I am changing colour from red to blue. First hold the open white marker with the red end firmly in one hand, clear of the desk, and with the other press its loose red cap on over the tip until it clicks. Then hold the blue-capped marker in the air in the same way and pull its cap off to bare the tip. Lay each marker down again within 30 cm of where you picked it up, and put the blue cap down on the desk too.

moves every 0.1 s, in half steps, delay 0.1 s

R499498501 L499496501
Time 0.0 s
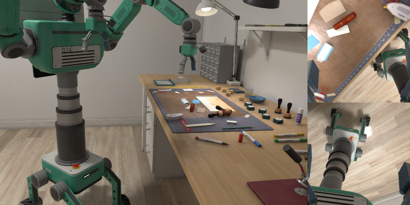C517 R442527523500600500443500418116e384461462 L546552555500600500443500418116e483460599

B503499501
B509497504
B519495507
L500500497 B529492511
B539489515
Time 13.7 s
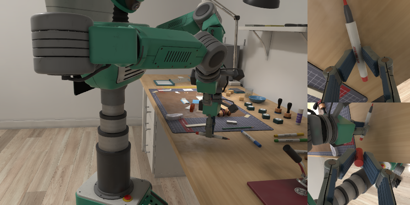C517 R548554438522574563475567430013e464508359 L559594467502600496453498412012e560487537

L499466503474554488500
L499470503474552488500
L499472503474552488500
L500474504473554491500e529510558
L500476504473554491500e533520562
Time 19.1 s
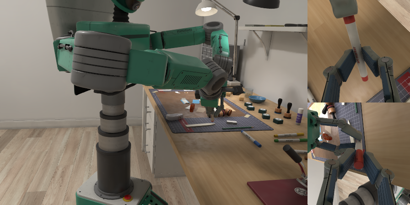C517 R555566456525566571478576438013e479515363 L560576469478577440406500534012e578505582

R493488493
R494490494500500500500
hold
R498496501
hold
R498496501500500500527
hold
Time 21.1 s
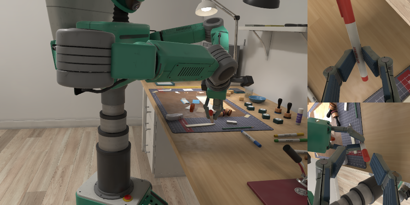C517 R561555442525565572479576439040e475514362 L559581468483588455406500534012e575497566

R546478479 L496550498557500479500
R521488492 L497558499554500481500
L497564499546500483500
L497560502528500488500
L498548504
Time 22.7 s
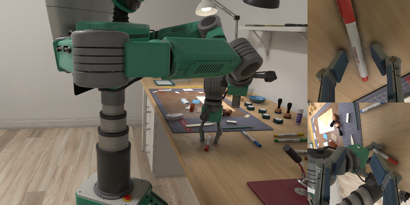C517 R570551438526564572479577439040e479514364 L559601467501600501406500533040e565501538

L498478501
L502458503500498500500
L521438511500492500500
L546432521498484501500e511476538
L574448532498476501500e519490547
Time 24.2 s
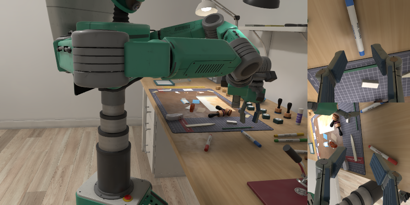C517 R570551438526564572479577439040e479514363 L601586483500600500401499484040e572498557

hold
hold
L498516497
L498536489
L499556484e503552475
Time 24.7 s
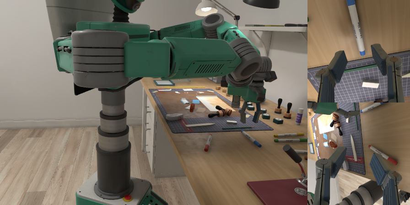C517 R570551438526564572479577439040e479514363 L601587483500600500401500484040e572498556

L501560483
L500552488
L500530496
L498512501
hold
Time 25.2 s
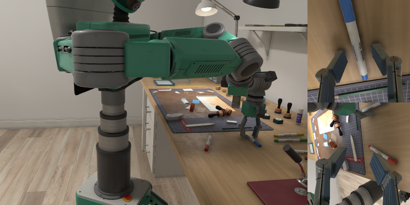C517 R570551438526564572479577439040e479514363 L602601479499600500401500485040e573508550

hold
L499496503499500498460
hold
hold
hold
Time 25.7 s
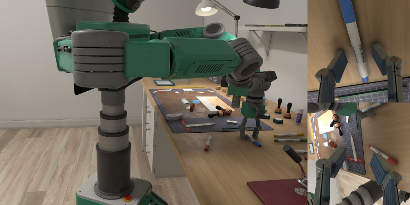C517 R570551438526564572479577439040e479514363 L602601479500600499401500485040e573508551

hold
hold
hold
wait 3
L497478502
L495458503497502502500
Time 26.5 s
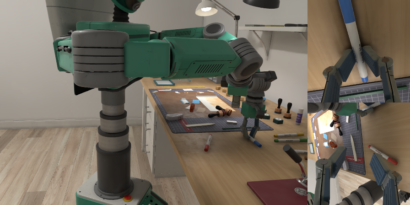C517 R570551438526564572479577439040e479514363 L601600479500600500401500485013e573508551

L487440506485512502500
L477436509469522503500
L470440512458528505500e521484602
R501498506 L465450512454530505500e521506607
R506502517 L464458510454530505500e518524604
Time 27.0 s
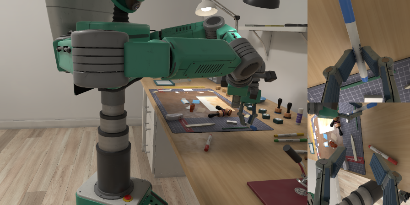C517 R570551438526564572479577439040e479514364 L596586481495596474400496503013e576500571

R511504533 L464458510454532505500
R517510558 L464458510454532505500
R524514577 L465460512455530504500
R528520586 L471468511463524504500
R526520580 L481478507474516504500
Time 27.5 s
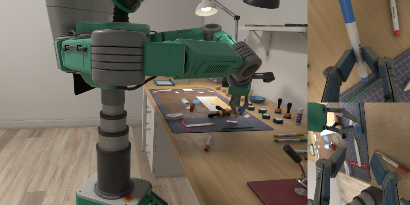C517 R575555453525564572479577439040e489514369 L587577483481580443405499530013e578510594

R519520561e546498533 L490488504487508501500
R511516538e531498523 L494494501496504500500
R503508517e517504513
R499502506 L497496499
hold
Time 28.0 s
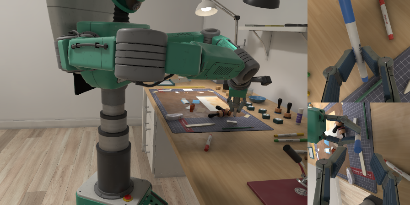C517 R578559462525564572479576439040e496514374 L586575483478576439406500534013e578512596

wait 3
R497496499 L497498499
hold
L497498499
hold
hold
R501510513
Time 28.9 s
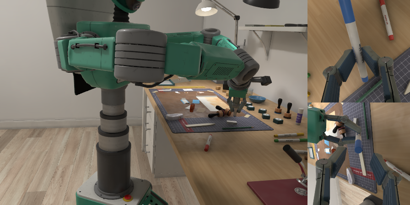C517 R578559462526564572479577439040e496514374 L586576483478576439406500534013e578512596

R507522526499502498500
R509528534
R510524531 L498496501
R505514520
hold
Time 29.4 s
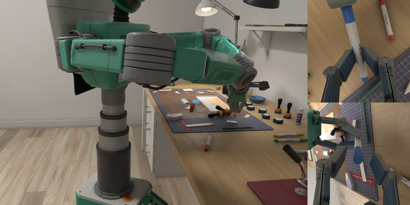C517 R581565469526564572479577439040e501516378 L586575483478576439406500534013e578512596

hold
R497496499502500499460
hold
R497498499500500500500
hold
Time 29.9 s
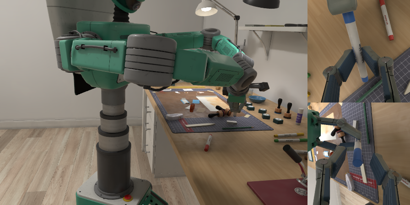C517 R581565469527564572479577440040e500516377 L586575483478576439406500534013e578512596

hold
hold
hold
hold
hold
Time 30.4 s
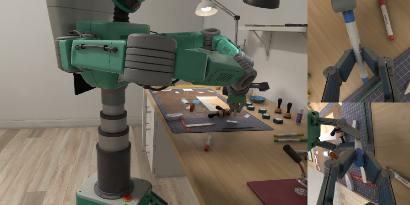C517 R581565468527564572479577440013e500516378 L586575483478576439406500534012e578512596

R495490496
R493484488
R490476476
R487472471
R488472472
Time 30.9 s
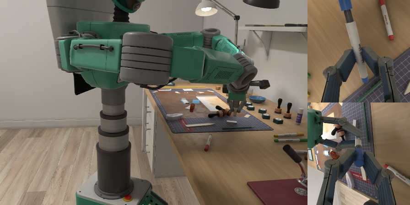C517 R580562465527564572479577440013e498515376 L586575483478576439406500534012e578512596

R489476479
R493484488
hold
hold
hold
hold
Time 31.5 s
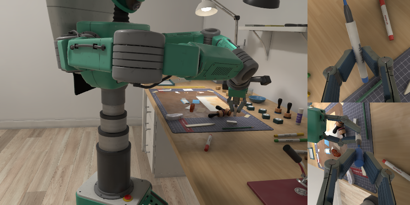C517 R578559461527564572479577440013e495514373 L586575483478576439406500534012e578512596

R497510492489500505500 L502506499510498496500
R496528482477500509500 L506518494522498494500
R494546468462500514500 L512534488537498487500
R492562456451500519500 L517544485549498484500e499466392
R493568450443500521500 L519548486554498481500e493472375
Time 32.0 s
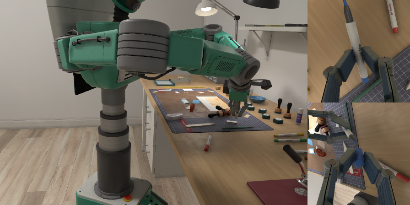C517 R577566457521578559474562426013e497510375 L588581481484587454406500533012e578508588

R492572449441500522500 L519552486556496480500e484484368
R492570449441500522500e553462566 L518562487551496480500
R490570450443498521500 L514566489543496485500
R492572456448498518500 L507560493525498491500
R492578465456500516500 L502548499
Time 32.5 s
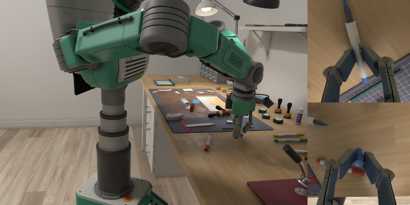C517 R575587442502600510467510406013e510500392 L593598477498600496405499530012e574507554

R495568480473500510500 L499526503501500497500
R495550496
R497528502497500499500
hold
hold
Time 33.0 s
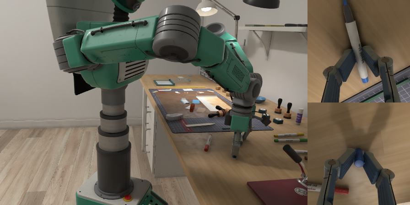C517 R575598439498600497467497406013e515503397 L593601477499600496405500530012e574508553

hold
R498502501500500500527 L498498501500500500528
hold
hold
hold
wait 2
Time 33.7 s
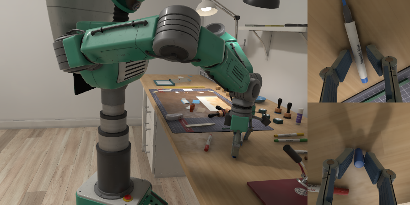C517 R575599439497600497467496406029e515504397 L593602477499600496405500530037e573508553

hold
hold
R499484503 L499486503
R499464503 L499466503
R499434503 L499434503
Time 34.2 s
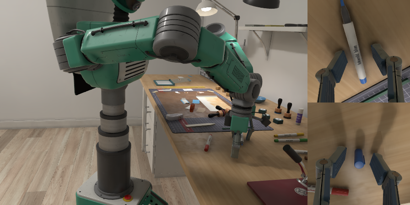C517 R575598439498600497467497406040e515502397 L593600477499600496405500530040e573506553

R500406504 L498406504e496458517
R500402504 L499402506e496460517
R500422504 L499422506e496470512
R499452503 L499452503
R499478503 L498478501
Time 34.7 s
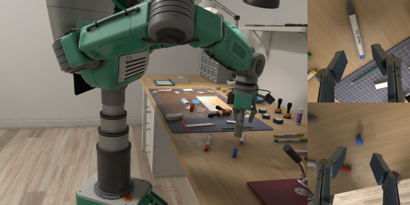C517 R575579440498600497467497406040e511493396 L593582478499600496405500530040e572497557

hold
hold
R498496501
hold
hold
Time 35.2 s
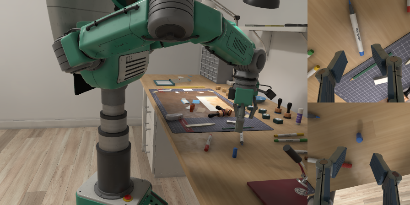C517 R575576440498600497467497406040e511492396 L593579478499600496405500530040e572496558

hold
hold
hold
hold
hold
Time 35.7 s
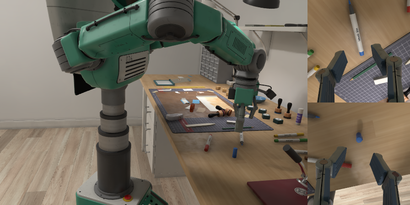C517 R575576440498600497467497406040e511492396 L593579478499600496405500530040e572496557

done
